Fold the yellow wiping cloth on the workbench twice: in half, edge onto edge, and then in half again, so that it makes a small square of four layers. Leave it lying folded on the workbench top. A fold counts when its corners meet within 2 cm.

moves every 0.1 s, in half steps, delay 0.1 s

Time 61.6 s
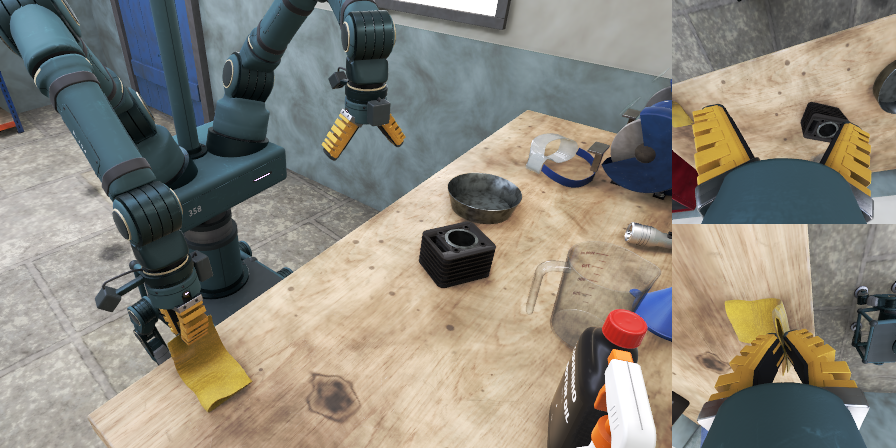C535 R444634373513599488429517568001e392538431 L512594442500600500591500541087e488535523

R526500476524500526500
R529506473517500520500
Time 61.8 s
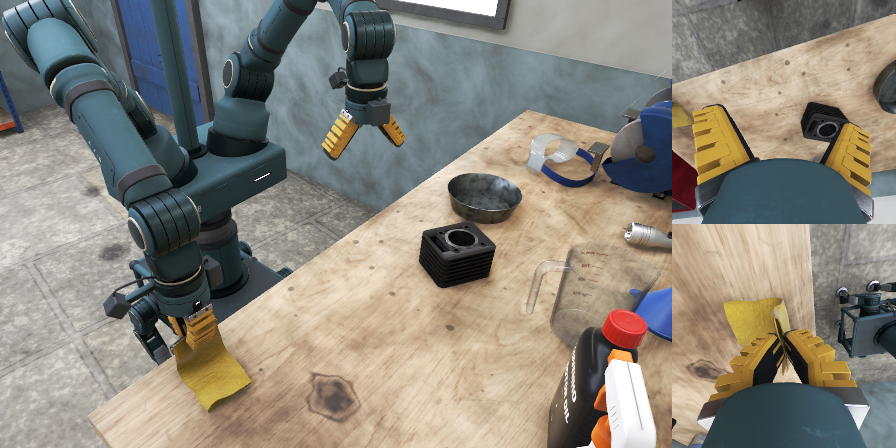C535 R447633370500600500428500570001e398542428 L512595442500600500591500541087e488535523

R535518466513500514500
R535528464508500509500
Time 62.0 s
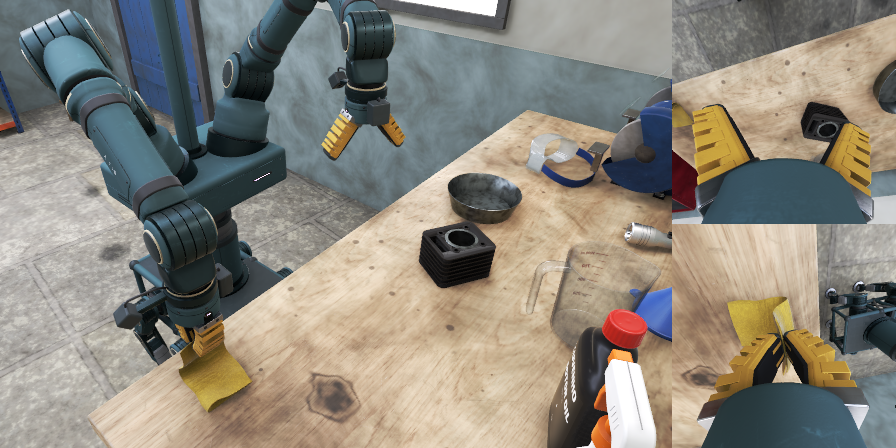C535 R449633368495600505428493569001e403548424 L511594442500600500591500541087e488535523

R532536468
R526538474
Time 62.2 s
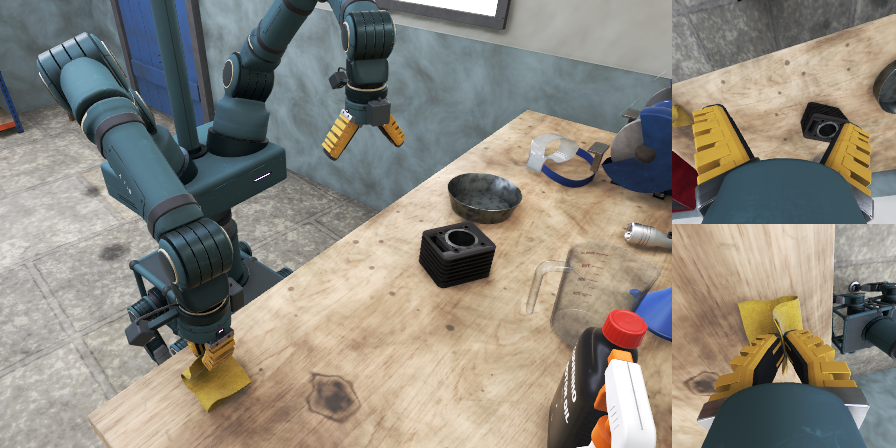C535 R453636364491599508429488569001e408555421 L512594442500600500591500541087e488535523

R520538481
R515538486
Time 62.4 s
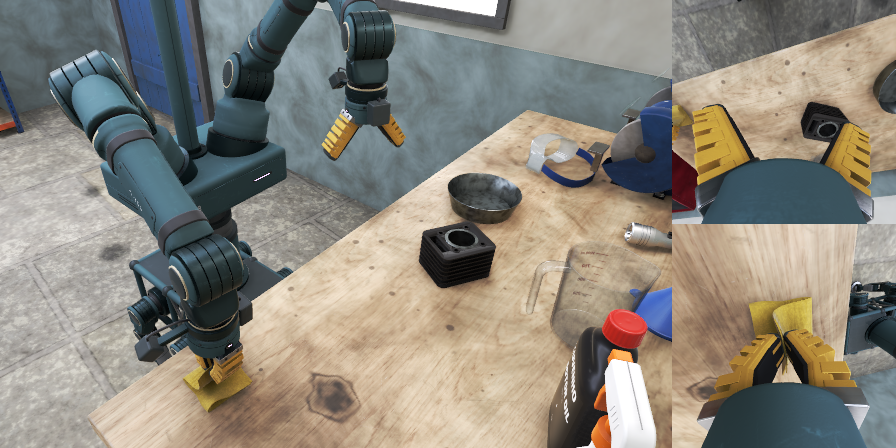C535 R456641361491599509428487569001e412560419 L512594442500600500591500541087e488535523

R509524492
R503510497
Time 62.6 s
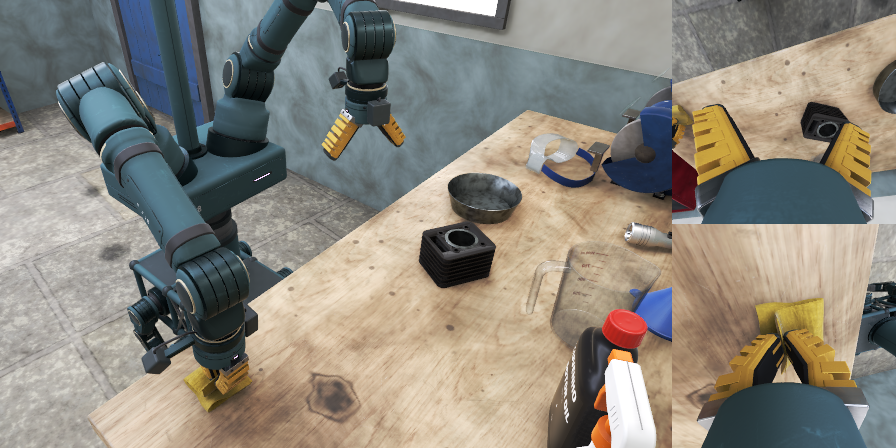C535 R458644360491599509428487569001e414564418 L512594442500600500591500541087e488535523

hold
hold
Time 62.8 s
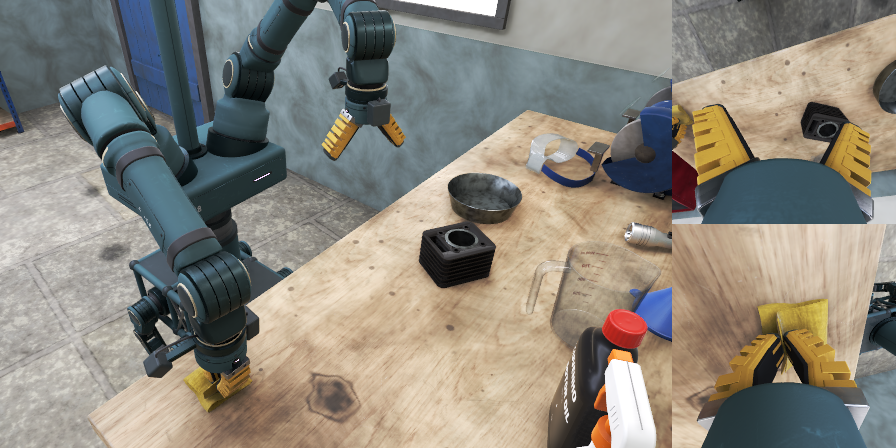C535 R458645360491599509428487569001e414565417 L512594442500600500591500541087e488535523

R500500500500500500526
hold
hold
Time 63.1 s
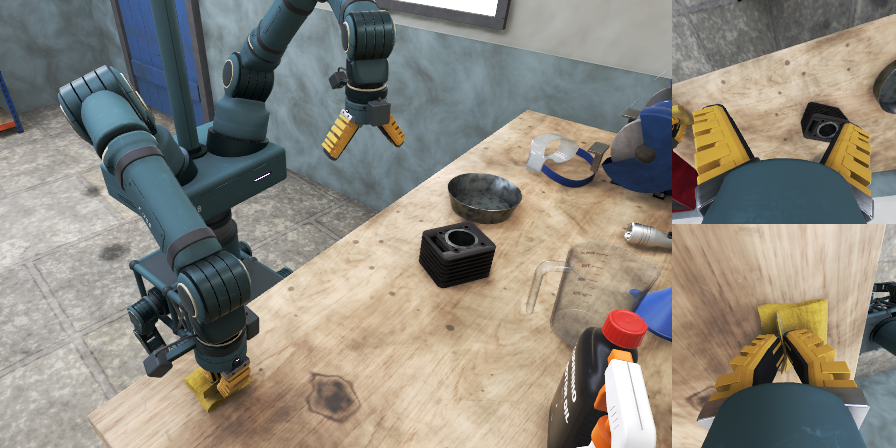C535 R458645360491599509428487569001e414565417 L512594442500600500591500541087e488535523

hold
hold
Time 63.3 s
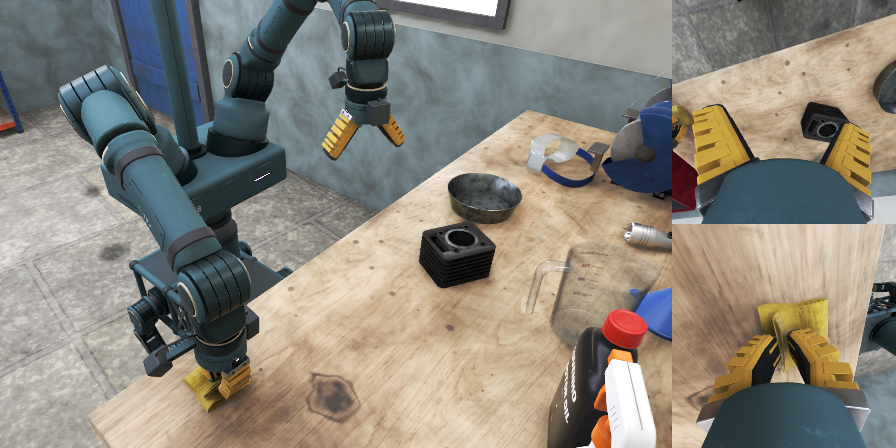C535 R458645360491599509428487569020e414565417 L512594442500600500591500541087e488535523

hold
R501498498498500499506
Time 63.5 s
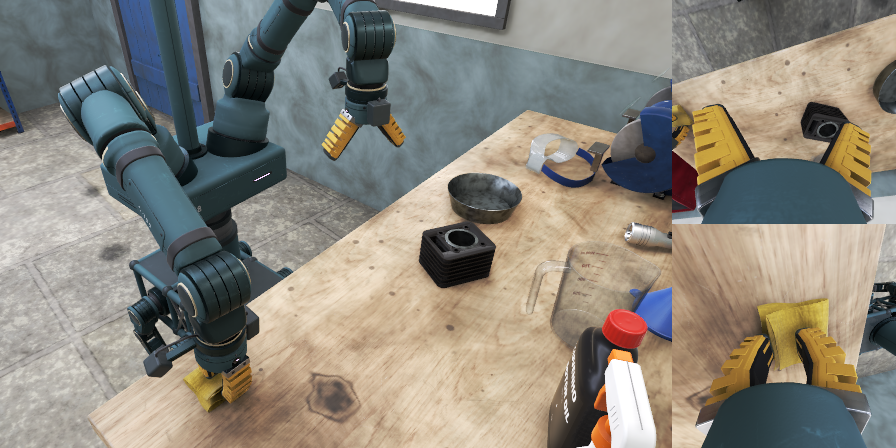C535 R458645360491599509428487569027e414565417 L512594442500600500591500541087e488535523

R503492497495502494500
R506480493492506491504
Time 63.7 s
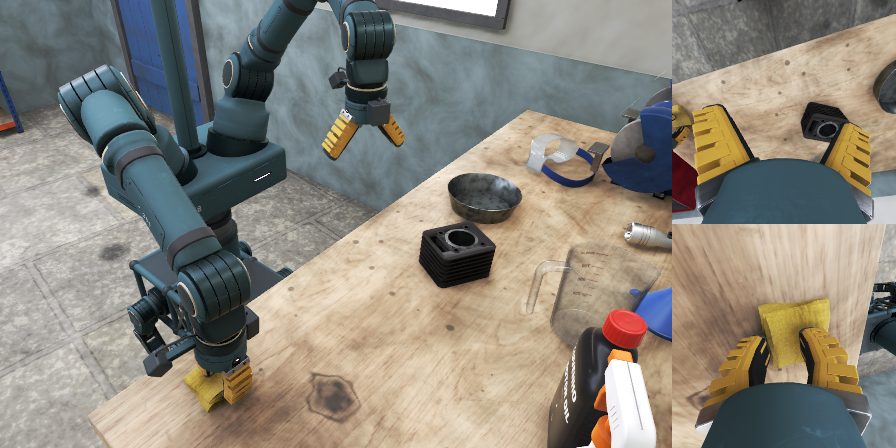C535 R458644359491599508429488569035e414565418 L512594442500600500591500541087e488535523

R509458490489508488500
R509440492489510488497
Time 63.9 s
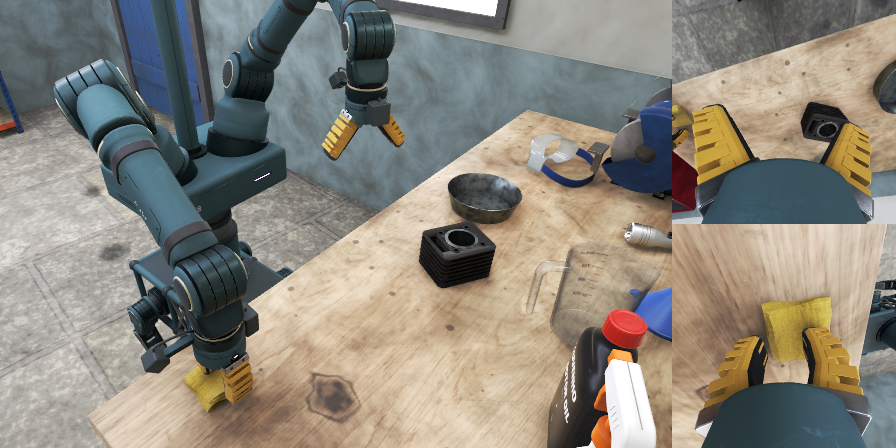C535 R458642359495600505430493571041e413563418 L512594442500600500591500541087e488535523

R491456510492516493500
R471484527497526497495
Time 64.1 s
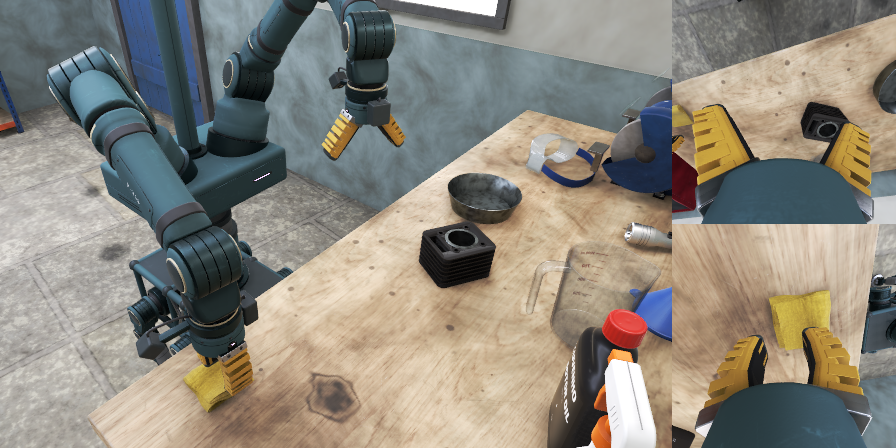C535 R459636358499600501432499574041e411559420 L512594442500600500591500541087e488535523

R457508540498532499500
R454516545500534500496
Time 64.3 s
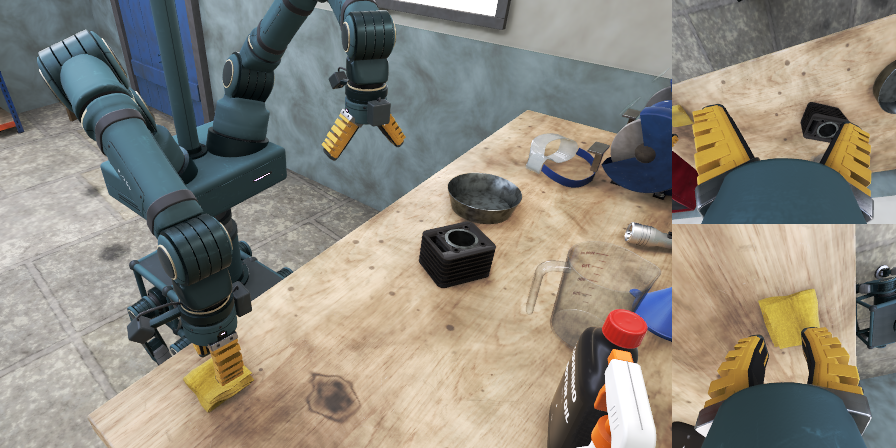C535 R455635362500600500441500580037e408554422 L512594442500600500591500541087e488535523

R456518543500530500500
R459516540502532501500
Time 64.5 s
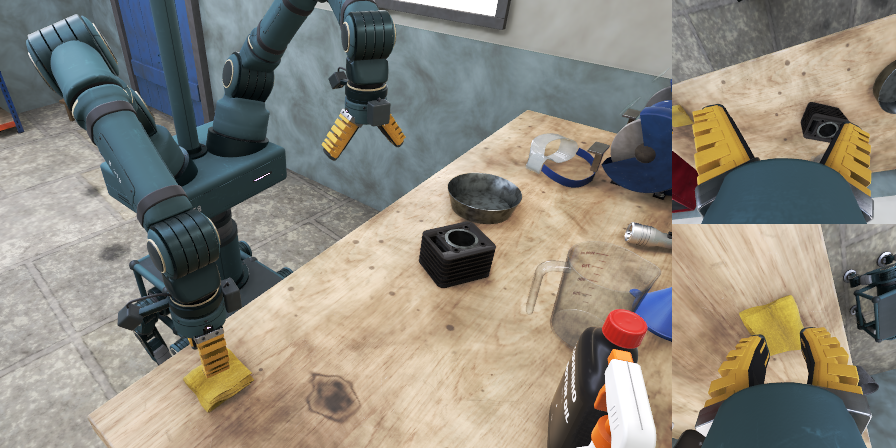C535 R452637365500600500448500585037e405549424 L512594442500600500591500541087e488535523

R474510524500546500500
R491504508500564500500
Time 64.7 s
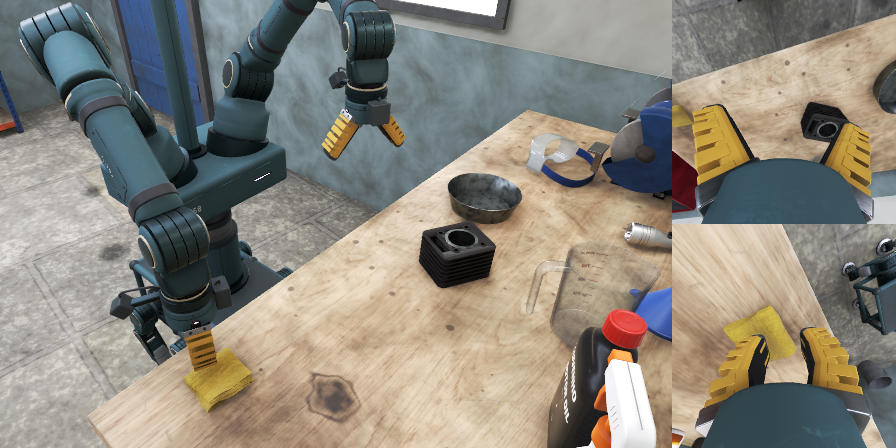C535 R448638369500600500458500591037e403546426 L512594442500600500591500541087e488535523

R500500500500580500500
R502500499502590501500
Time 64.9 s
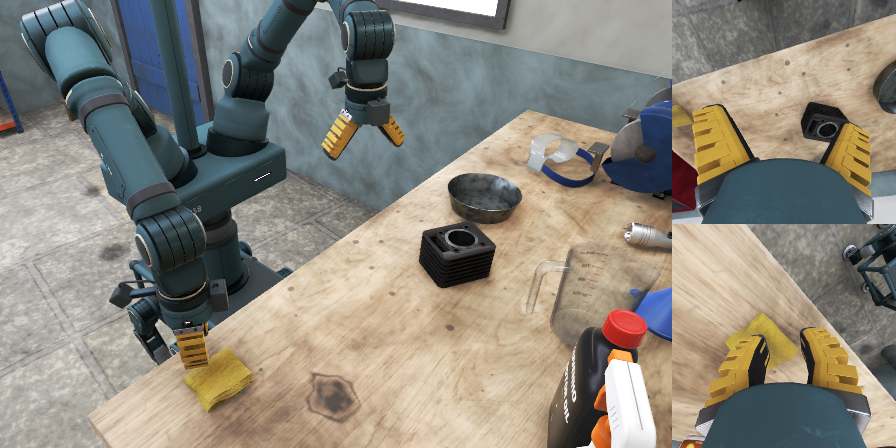C535 R446639370500600500485500599037e403545427 L512594442500600500591500541087e488535523

R500500500500592500500
R500500500500592500500
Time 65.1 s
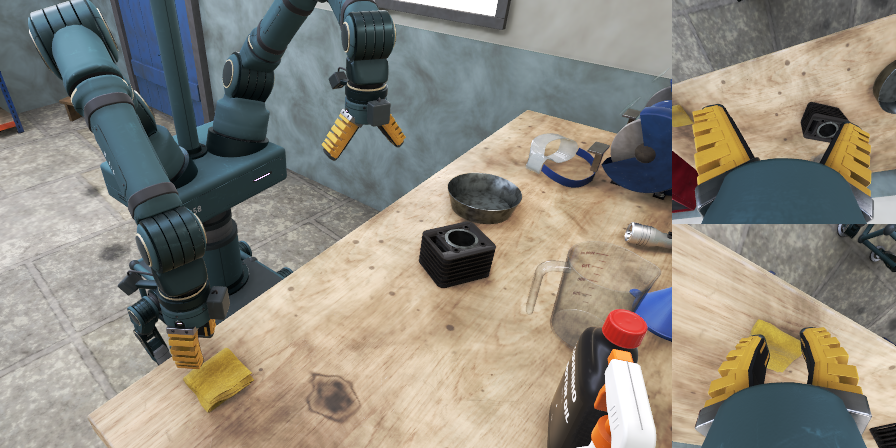C535 R446639370500600500517500599037e405544428 L511594442500600500591500541087e488535523

R500500500500586500500
R500500500500574500500
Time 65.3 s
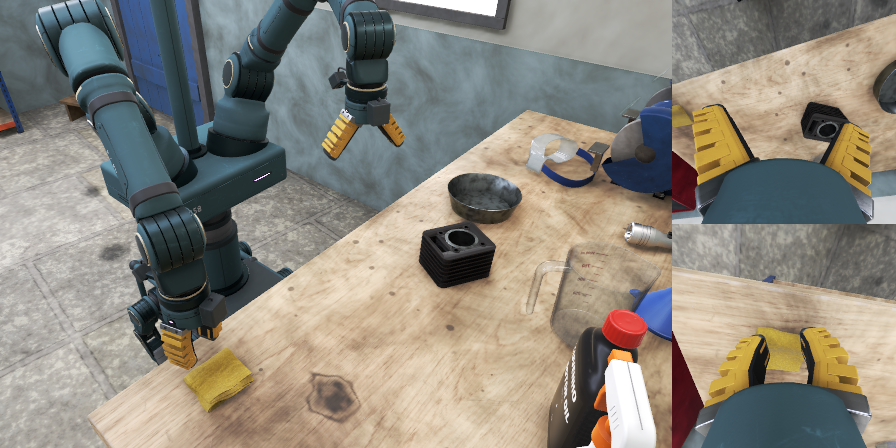C535 R447639370500600500547500588037e407544429 L512594442500600500591500541087e488535523

R500500500500546500500
hold
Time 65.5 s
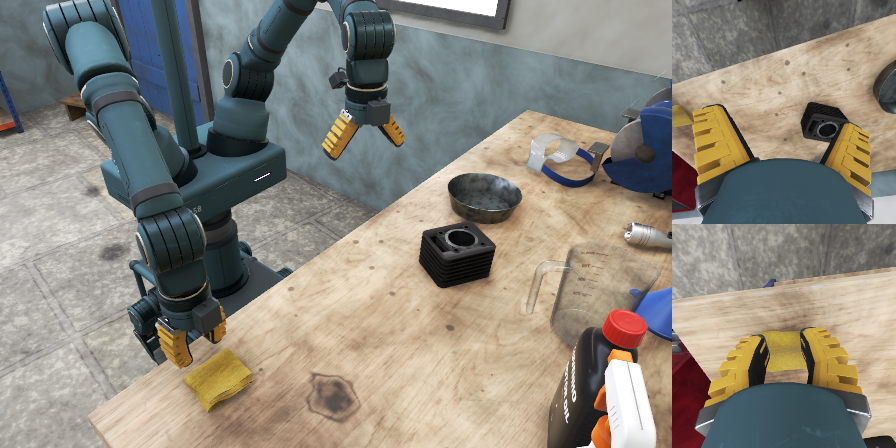C535 R446639370500600500567500574037e409543430 L512594442500600500591500541087e488535523

hold
hold
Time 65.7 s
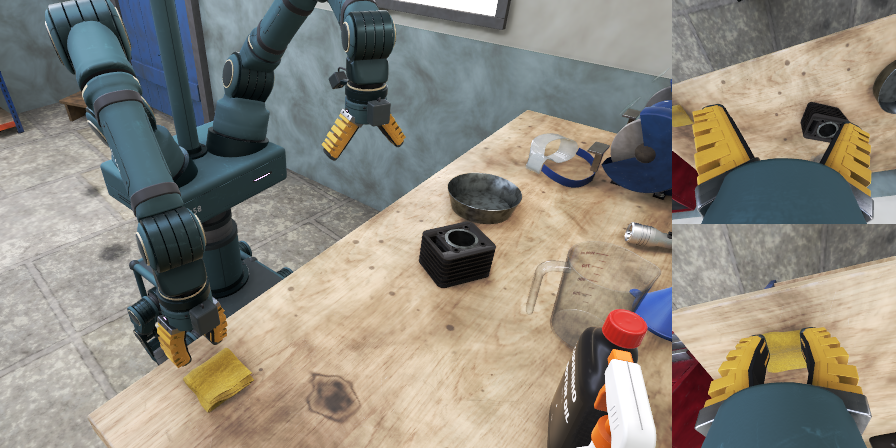C535 R446639370500600500570500572037e410543431 L512594442500600500591500541087e488535523

R506516495
R511530491
R514536487
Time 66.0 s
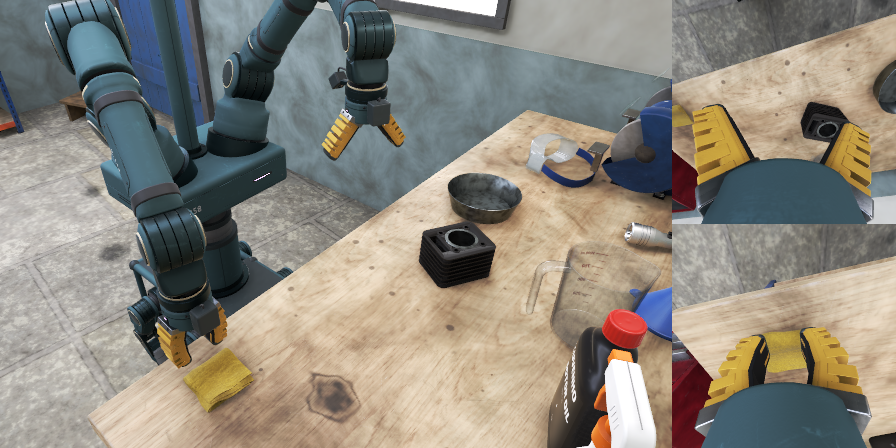C535 R447640370500600500569500572037e410544430 L511594442500600500591500541087e488535523

R515530486
R512524489
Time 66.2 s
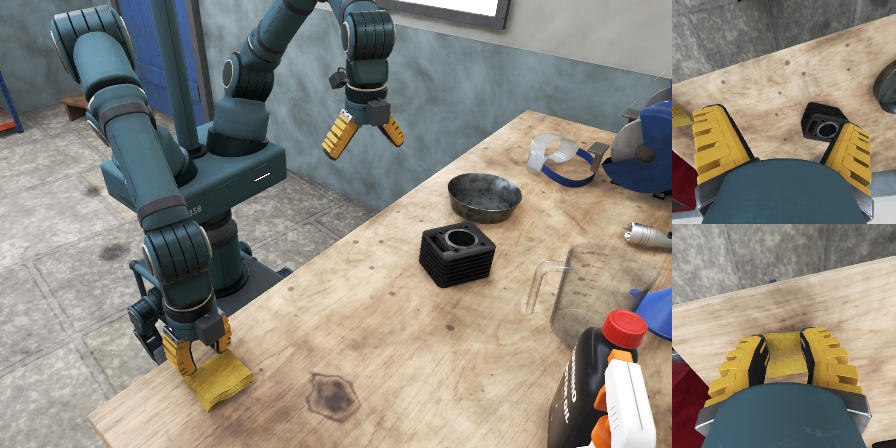C535 R448643369500600500569500572037e412547428 L512595442500600500591500541087e488535523

R509518492
R506512495
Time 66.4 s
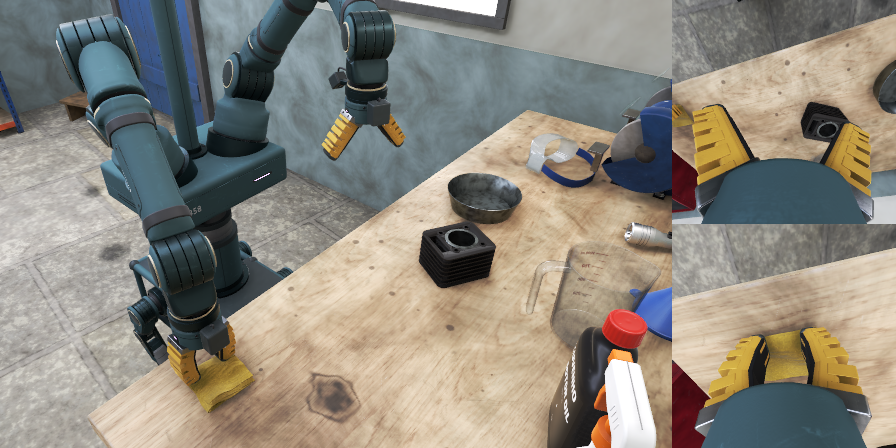C535 R450646367500600500569500572037e413549427 L512594442500600500591500541087e488535523

R502510499500500500497
hold
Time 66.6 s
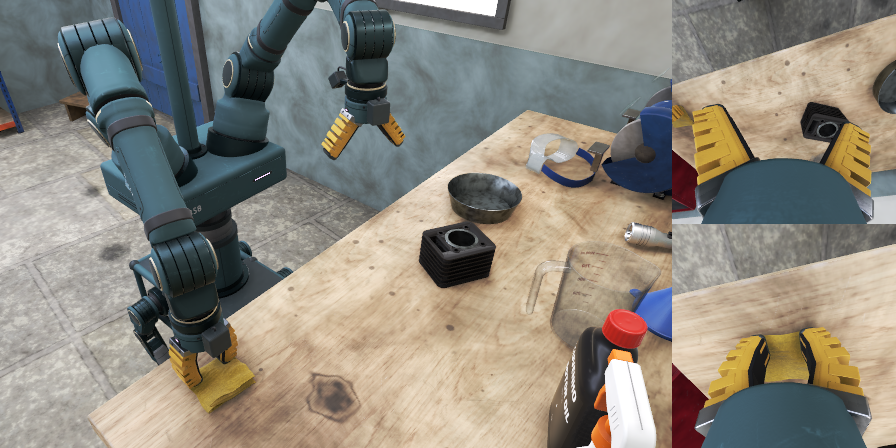C535 R450646367500600500569500572036e414550427 L511594442500600499591500541087e488535523

hold
hold
